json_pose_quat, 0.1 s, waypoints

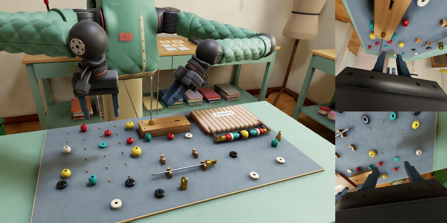R 795 -310 164, -10 8 -99, -26 -96 -5, 70. L 753 -80 146, 5 -71 -70, 100 2 5, 30. Camera 1409 -410 500, -79 39 -48, 43 90 4
{"right": {"position": [0.795, -0.310, 0.164], "rotation": [0.033, -0.990, 0.129, 0.057], "gripper": 0.070}, "left": {"position": [0.753, -0.080, 0.146], "rotation": [0.290, 0.652, 0.654, -0.253], "gripper": 0.030}}

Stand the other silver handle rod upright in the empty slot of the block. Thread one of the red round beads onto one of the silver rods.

{"right": {"position": [0.791, -0.297, 0.149], "rotation": [0.042, -0.983, 0.160, 0.072], "gripper": 0.041}, "left": {"position": [0.770, -0.082, 0.152], "rotation": [0.256, 0.668, 0.664, -0.218]}}
